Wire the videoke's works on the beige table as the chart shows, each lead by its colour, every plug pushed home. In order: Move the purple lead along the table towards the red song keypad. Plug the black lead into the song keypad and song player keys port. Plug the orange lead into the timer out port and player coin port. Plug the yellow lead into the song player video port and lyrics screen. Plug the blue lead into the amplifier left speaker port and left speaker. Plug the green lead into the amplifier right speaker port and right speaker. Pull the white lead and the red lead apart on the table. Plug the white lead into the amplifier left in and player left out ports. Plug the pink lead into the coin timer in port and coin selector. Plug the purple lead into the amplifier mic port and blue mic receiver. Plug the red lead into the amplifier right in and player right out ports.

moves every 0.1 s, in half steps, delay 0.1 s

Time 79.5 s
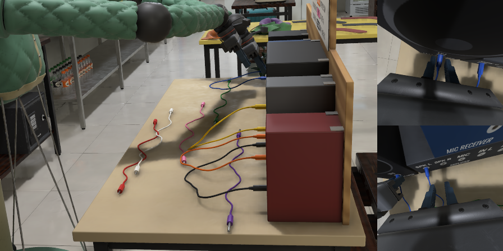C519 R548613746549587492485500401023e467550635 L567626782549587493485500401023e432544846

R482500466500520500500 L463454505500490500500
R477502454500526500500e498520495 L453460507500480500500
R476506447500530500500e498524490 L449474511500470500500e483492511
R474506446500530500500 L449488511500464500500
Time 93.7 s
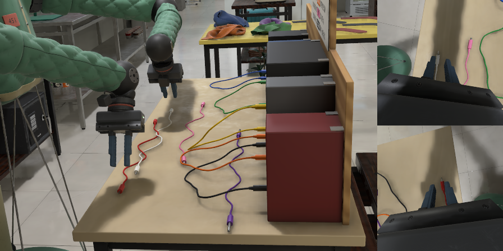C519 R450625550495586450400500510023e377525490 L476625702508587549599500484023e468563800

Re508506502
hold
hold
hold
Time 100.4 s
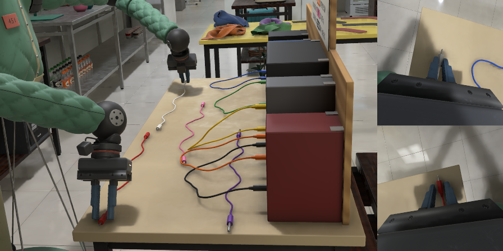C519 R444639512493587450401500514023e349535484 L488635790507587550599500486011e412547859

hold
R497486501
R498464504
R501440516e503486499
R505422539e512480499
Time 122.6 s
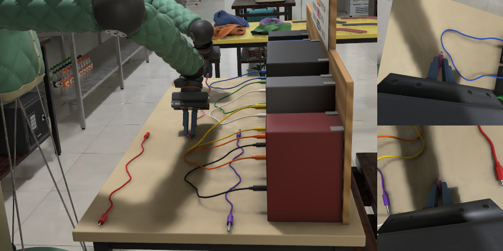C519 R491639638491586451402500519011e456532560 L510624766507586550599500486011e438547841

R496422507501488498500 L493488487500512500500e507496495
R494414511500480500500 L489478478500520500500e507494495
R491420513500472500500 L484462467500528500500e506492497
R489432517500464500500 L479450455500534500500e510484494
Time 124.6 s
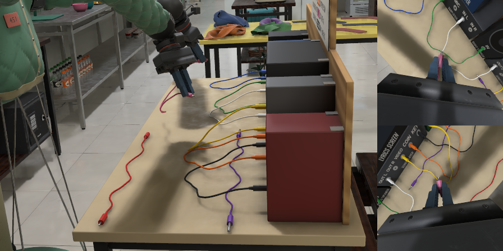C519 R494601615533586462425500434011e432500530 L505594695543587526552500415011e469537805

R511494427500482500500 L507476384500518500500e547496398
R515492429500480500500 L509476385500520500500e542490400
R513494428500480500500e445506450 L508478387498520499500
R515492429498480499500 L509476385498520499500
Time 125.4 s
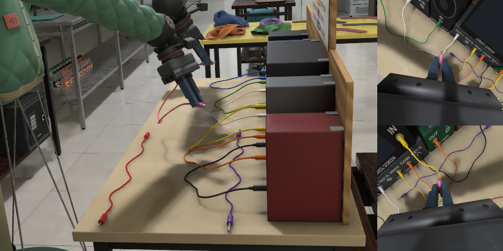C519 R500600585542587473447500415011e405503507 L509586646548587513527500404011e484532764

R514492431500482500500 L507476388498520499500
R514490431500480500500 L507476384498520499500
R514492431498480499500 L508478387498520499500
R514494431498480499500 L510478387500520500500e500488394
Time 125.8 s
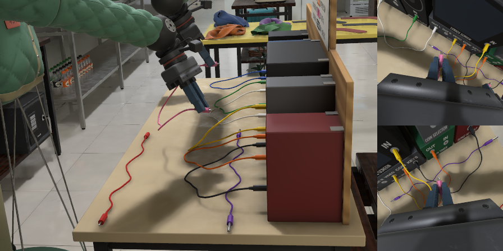C519 R503599570545587480459500409011e393508499 L511582622549587507514500401011e486530745

R518500437500482500500 L512482396501518498500
R523508440500482500500e478536486 L517486403499518497500
R530524448500484500500e495540493 L524496416498516499500
R538540454500486500500 L536504428498514499500
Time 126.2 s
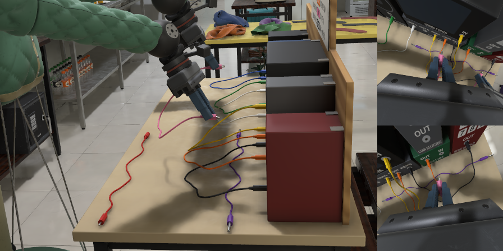C519 R507600556548587486472500404011e383512494 L514579599550586501501501400011e486528726

R547556466499488497500 L543516444498512499500
R552572473499490497500 L552526457498512499500e493522449
R555582477498490499500 L557530465498510499500e493522453
R555580482500492500500 L556530471498508499500
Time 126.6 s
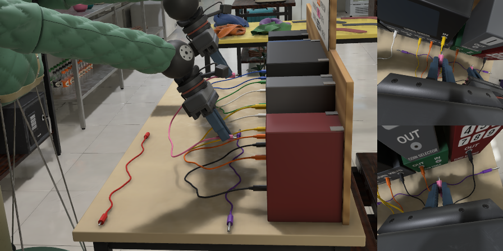C519 R517612548549586490480500402011e387518495 L522582586550587496491500400011e484530715

R543566487500494500500 L543528479498506499500
R531544492501496498500 L532518487498504499500
R515524497 L516508495
R504510500 L505500498500502500500
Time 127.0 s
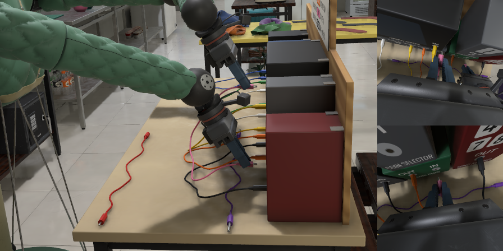C519 R527626544549587493485500401011e395523498 L532588580550586493487500401011e483534710

hold
R499498502500498500500
L500498504
hold
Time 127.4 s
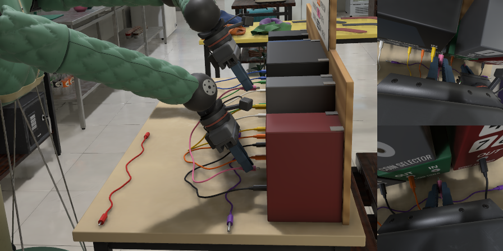C519 R528628543550586494486501401011e396524499 L533589580550586493486500401011e483534709

hold
hold
R497494505
L496496507
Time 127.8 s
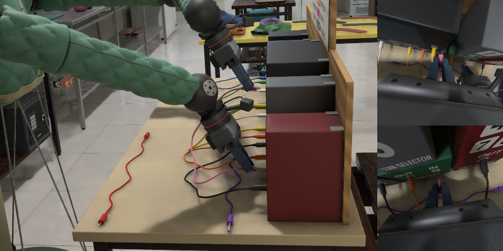C519 R528628543550586494486501401011e396524499 L533589580550587493486500401011e483534709

R497496505
R498496504
R498496504
hold
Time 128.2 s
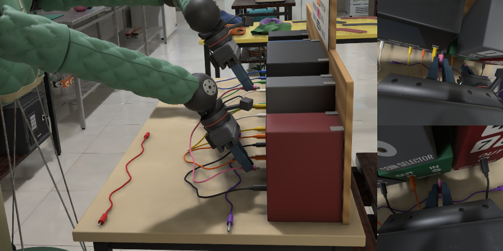C519 R528628544550586494486501401011e396524499 L533589580550587493486500401011e483534710

hold
R506496501499500502500
R515496501498500504500
R520496501
R517498502499500502500
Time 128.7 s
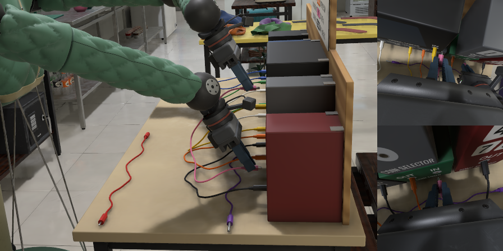C519 R530628544549587493486500401011e398524500 L533589580550587493486500401011e483534710

R516496499
R515496501e533500520
R516496499e531502519
R518496500
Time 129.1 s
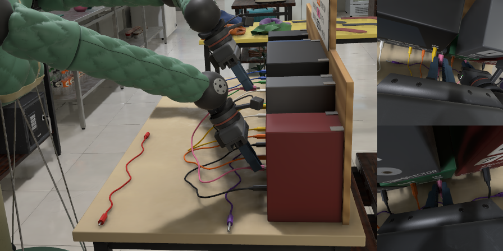C519 R533628543548588493486500401011e401523501 L533589580550587493486500401011e483534710

R516496499
hold
hold
hold
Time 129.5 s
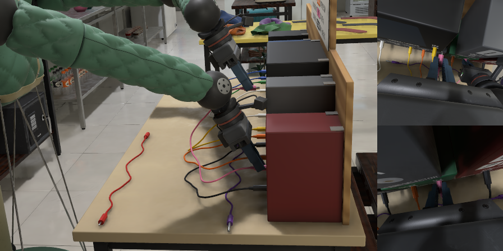C519 R534628543547588493486500401011e403523503 L533589580550587493486500401011e483534709

hold
R501496503
R496496503499500497512
hold
hold
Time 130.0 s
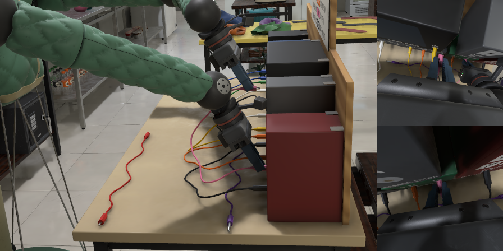C519 R534628543548588493486500401011e403523502 L533589580550587493486500401011e483534710

hold
R494492503
R486478504
R480464503501500498500
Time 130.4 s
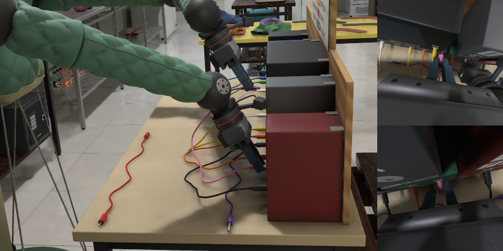C519 R534628543548587493486499401023e402523502 L533589580550587493486500401011e483534710

R479462500 L498498499
R480468496499502497500 L497500494
R475476478 L495510475
R468478454500500500500 L492522455e483520434
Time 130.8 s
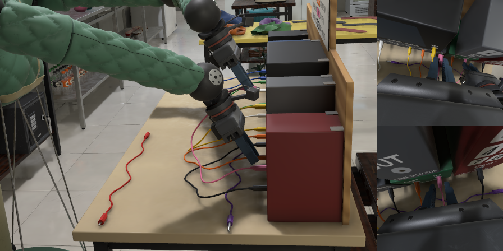C519 R531622543550587493486500401023e397521499 L533589580550587493486500401011e483534709

R460476429 L489532431e474522407
R453470418 L487536418
R450474419 L485538417500500500500
R454470424e448504479 L487534423
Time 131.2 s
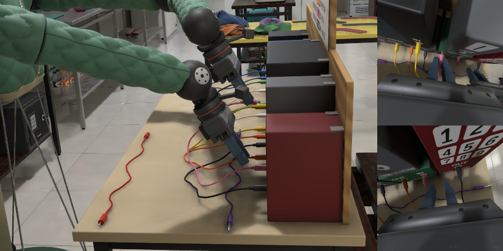C519 R522617528550587493486500401023e381521492 L531597564549587493486500401011e478539690

R464476440e468502488 L491526441500500500500
R475482462e485504494 L495516463
R488488485e500504500 L507506483
R495494497 L514500496
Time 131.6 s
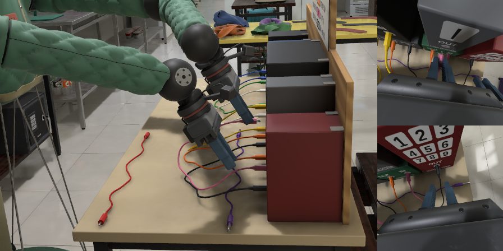C519 R515613517550587493486500401023e373521489 L530603553549587494486500401011e473542680

L518496500
L516494499
L512496499
L509496500
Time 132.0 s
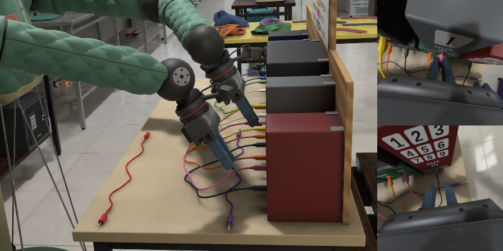C519 R515613516549587493486500401023e372521489 L533603552549587493486500401011e472542678

L510496498
L513496498
L514496499
L516496499
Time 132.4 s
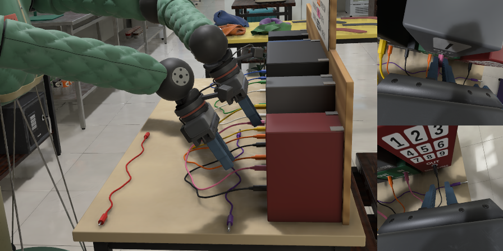C519 R515613516550587493486500401023e372521489 L535603552548588494487501401011e471543677

L512496499
hold
hold
L502496501
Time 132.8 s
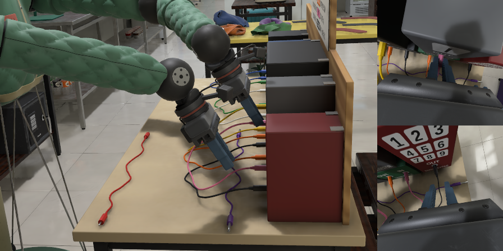C519 R515613516550587493486500401023e373521489 L536603552548588494487501401011e471543676

L497496501497502496512
L496496503
R496494503 L496496503498502499500
hold
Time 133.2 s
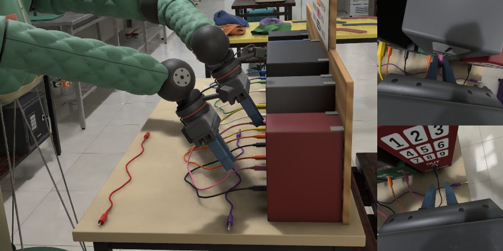C519 R515613516549587493486500401023e373521489 L536603552549587494486501401023e471543677

L494492503
R496494503500506500500 L486476504
R498496499500512500500 L477460510499498497500e497484492
R499496497500520500500 L464452526499490497500
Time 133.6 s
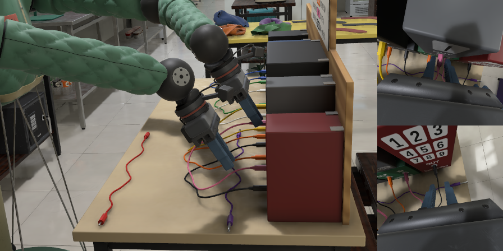C519 R515613516549587492483500401023e373521489 L534600552549587493486500401023e472541679

R497496496498526499500 L456458545501480498500
R496496495498528499500 L456476563500470500500
R495496493500530500500 L456488570500464500500
R496496491500532500500 L463496575500462500500e509504521
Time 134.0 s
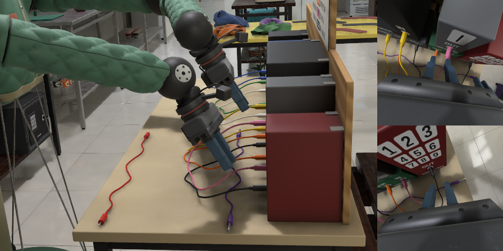C519 R515613515548586484468500405023e374521490 L527594559551586499498500400023e476537685

R497496492500532500500 L465498574502460501500
R497496492500532500500 L476496576501460503500
R496496491500534500500e542496515 L484498573499460502500
R496498491499536502500 L495498574500460500500
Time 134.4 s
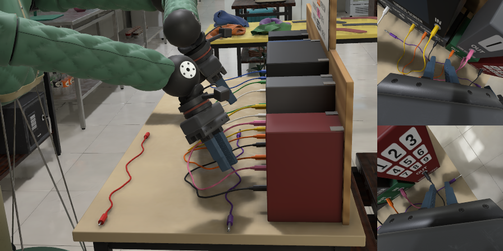C519 R515613513543587474448500415023e377521491 L520594574549586513525500403023e479537694

R496496491499538502500 L500498572502460501500
R496496491500538500500 L506498571502462501500e503514511
R497496489498540499500 L507498569500462500500e504510514
R495496488500540500500 L507496572500460500500e505500516
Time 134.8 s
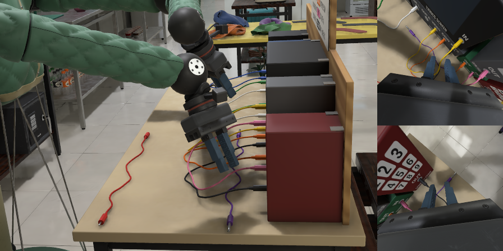C519 R514613510534587464427500431023e382519493 L521594588543586525550500414023e481539701

R496496491500538500500 L507498569500462500500e505480512
R494496490500538500500 L507496572500462500500e506458514
R495496493497538501500e533508515 L507496569500462500500e503448511
R495498493499538502500e549502523 L507504567499462502500e504462509
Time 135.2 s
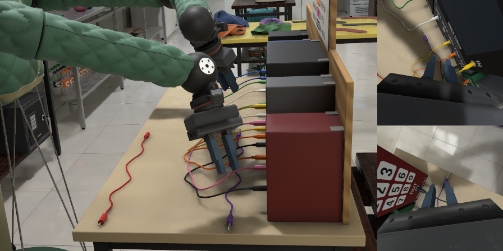C519 R514613507521587455410500457023e389520495 L523594604534586537574500433023e483530710

R497502494500536500500 L507514565499462502500e502472505
R497508492500536500500 L507530565500464500500e502488505
R495516493500534500500 L507544560500466500500e503520508
R496522491500532500500 L509562557500468500500e503548511
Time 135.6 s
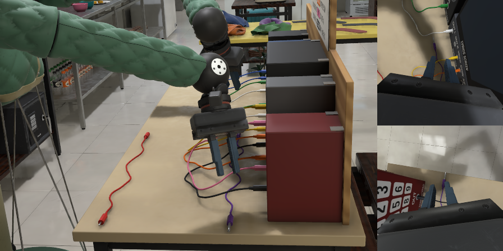C519 R513614506511587451402500478023e394519498 L525598615525586544588500452023e484525714

R497528494499530502500 L510576555499470502500e503564508
R498528495500528500500e546526524 L510584550500472500500e499568506
R496532495498526499500 L508586549500474500500e499570502
R496524495498520499500 L505568537500480500500e497556492
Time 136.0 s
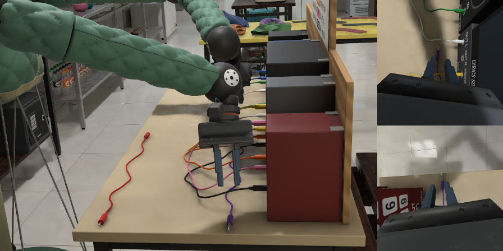C519 R513620504499587450400499501023e400521501 L527613627514586548596500472023e485534719

R496512498500514500500 L505542525500486500500
R496504500500508500500 L501524516500492500500
R496502500500504500500 L497514510500496500500
hold
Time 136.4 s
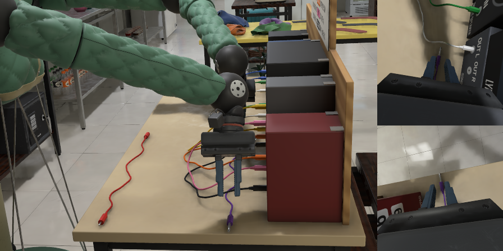C519 R512625503494587450401500512023e403524502 L528624632508586550599500483023e485541721

hold
hold
hold
R498512504 L500514504
R498530504 L500532504
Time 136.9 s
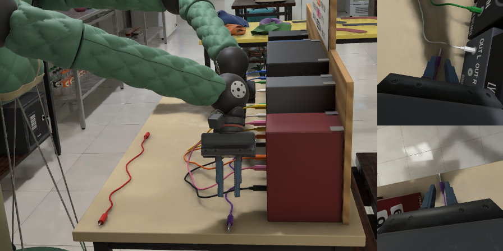C519 R513625503494587451401500512023e403524502 L528625632508586550599500484023e485542721

R497552501 L500554504
R499560502 L499560502498500499500
R497548501 L496550503e492538476
R496526503 L496526503e495522475
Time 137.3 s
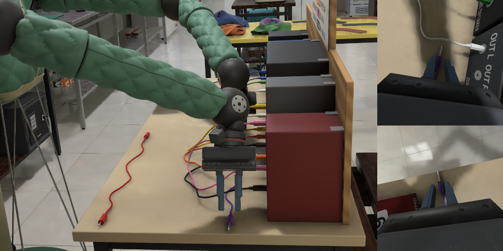C519 R513637503493587451401499512023e406530504 L529636633508586550599500484023e484549720

R497506501 L496506503
hold
hold
R499496502500502500477 L499498502500500500477
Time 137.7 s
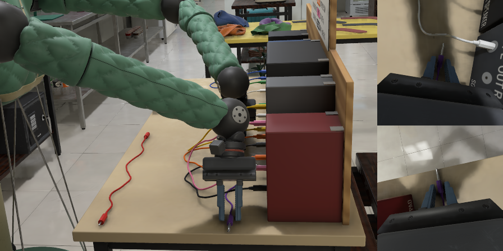C519 R512639503494587451401500512023e406530504 L528639633508587549599500484023e484549720

hold
hold
hold
hold
